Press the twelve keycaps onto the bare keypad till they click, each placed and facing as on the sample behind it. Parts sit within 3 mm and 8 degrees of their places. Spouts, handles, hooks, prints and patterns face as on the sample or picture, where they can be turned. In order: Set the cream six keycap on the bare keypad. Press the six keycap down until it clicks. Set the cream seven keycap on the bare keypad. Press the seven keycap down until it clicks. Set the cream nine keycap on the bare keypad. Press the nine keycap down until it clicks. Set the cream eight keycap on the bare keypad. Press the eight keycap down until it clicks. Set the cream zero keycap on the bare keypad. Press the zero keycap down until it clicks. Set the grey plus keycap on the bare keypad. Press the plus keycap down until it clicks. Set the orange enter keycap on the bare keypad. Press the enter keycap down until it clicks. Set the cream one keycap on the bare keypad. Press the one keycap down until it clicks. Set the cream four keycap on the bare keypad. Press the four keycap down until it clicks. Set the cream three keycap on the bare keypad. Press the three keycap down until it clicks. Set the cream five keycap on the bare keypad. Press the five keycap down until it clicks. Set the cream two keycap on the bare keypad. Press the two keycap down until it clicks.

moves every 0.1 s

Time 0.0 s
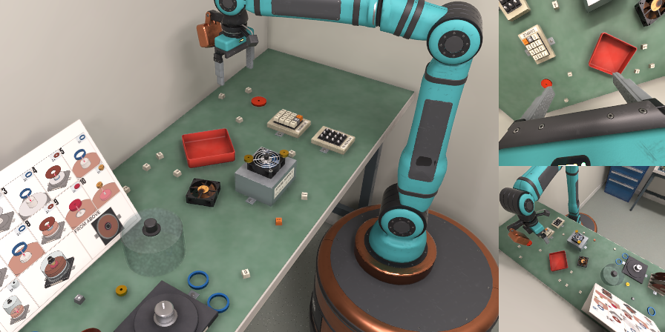C540 R489699587500600500434500425110

R501499500
B496504500
B488514500
B477526500
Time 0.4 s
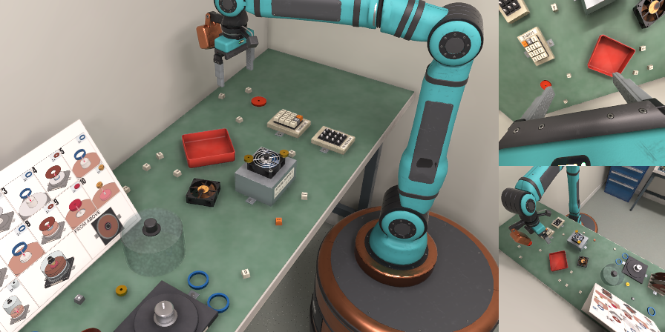C540 R489699583500600500434500425110

B469536499
B466538499
B471533499
B482520500
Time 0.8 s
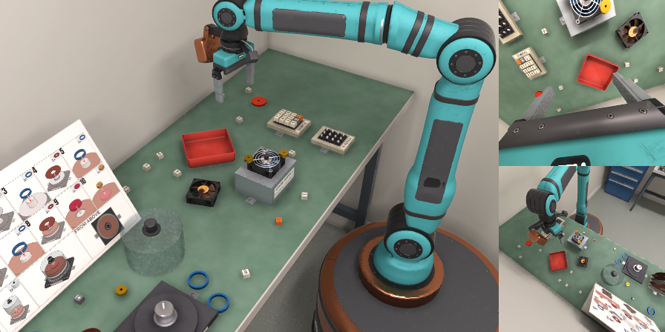C540 R489699564500600500434500425110

hold
hold
hold
hold
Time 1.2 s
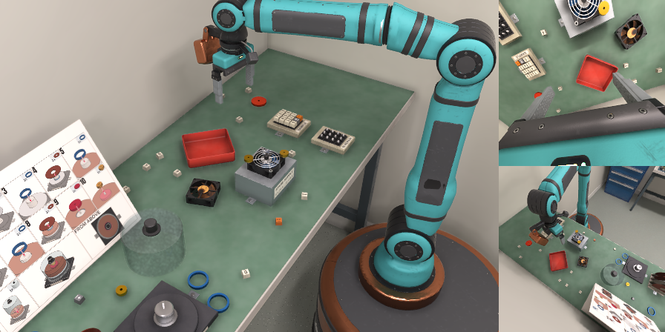C540 R489699564500600500434500425110

hold
hold
hold
R492501500500497500460
R480503500500491500460
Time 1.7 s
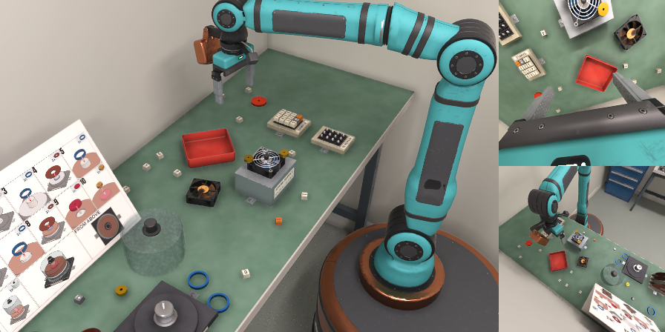C540 R489699564500600500434500425102

R462508500500479500460
R449513499500467500460
R440518499500458500460
R437523499500454501500
